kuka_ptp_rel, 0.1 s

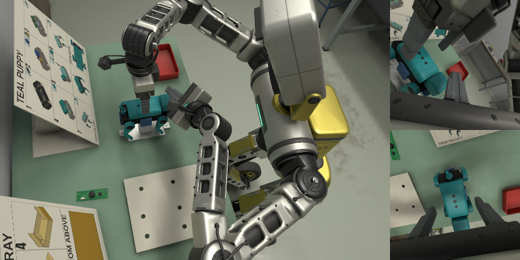R joints 113 21 -83 83 -70 107 -124, 440 -69 181, 0 0 -100, 18 -98 0, 80. L joints 98 35 -76 133 -122 49 -91, 360 -76 196, 44 -82 -37, -63 -58 53, 0. Torso joints 230. Base. Camera 423 456 888, -15 -50 -85, -99 10 11

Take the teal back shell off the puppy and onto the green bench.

R: PTP_REL {A1 0.37, A2 0.83, A3 -2.67, A4 1.88, A5 0.76, A6 -2.69, A7 0.15}
L: PTP_REL {A1 -1.73, A2 0.00, A3 -0.80, A4 0.97, A5 -2.82, A6 0.06, A7 0.94}
